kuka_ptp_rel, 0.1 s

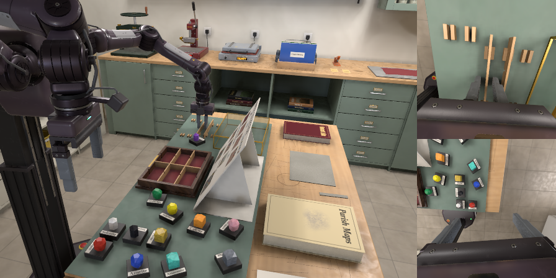R joints 0 135 -7 104 -71 42 108, 389 -475 345, 0 0 -100, 0 -100 0, 110. L joints 90 52 -121 66 -61 12 8, 528 440 30, 0 0 -100, 99 -15 0, 24. Torso joints 817. Base. Camera 668 -970 673, -7 89 -45, 100 9 2

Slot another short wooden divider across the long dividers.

L: GRIP(3.3)
